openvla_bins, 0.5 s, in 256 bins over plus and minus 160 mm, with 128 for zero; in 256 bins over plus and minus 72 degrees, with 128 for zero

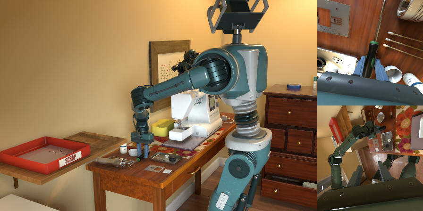R 110 -102 1700, -32 83 -46, 35 55 75, 45. L -80 256 1663, 2 98 22, -89 -8 45, 29. Base. Camera 1382, -2 -98 -21

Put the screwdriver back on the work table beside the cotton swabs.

128 128 128 128 128 128 105 128 130 128 128 128 128 1 128 128 128
